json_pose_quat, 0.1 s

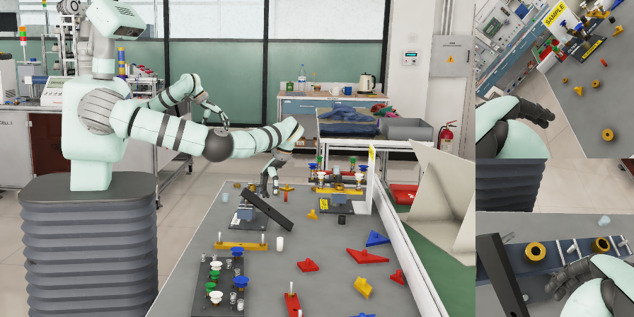R 531 -103 920, -1 -44 -90, -41 82 -39, 34, tips 13 16 105, 20 63 105, 6 63 105. L 400 412 1038, 0 0 -100, -98 17 0, 81, tips 13 10 103, 18 -89 104, 3 -90 105. Base. Camera 231 -1566 1382, 13 96 -23, 99 -13 1
{"right": {"position": [0.531, -0.103, 0.920], "rotation": [0.053, 0.202, -0.953, 0.218], "gripper": 0.034, "thumb": [0.013, 0.016, 0.105], "index": [0.020, 0.063, 0.105], "middle": [0.006, 0.063, 0.105]}, "left": {"position": [0.400, 0.412, 1.038], "rotation": [0.000, -0.643, 0.766, 0.000], "gripper": 0.081, "thumb": [0.013, 0.010, 0.103], "index": [0.018, -0.089, 0.104], "middle": [0.003, -0.090, 0.105]}, "base": [0.000, 0.000, 0.000]}

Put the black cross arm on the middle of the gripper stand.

{"right": {"position": [0.531, -0.110, 0.903], "rotation": [0.050, 0.200, -0.953, 0.221], "gripper": 0.024, "thumb": [0.013, 0.021, 0.105], "index": [0.020, 0.058, 0.105], "middle": [0.006, 0.058, 0.105]}}
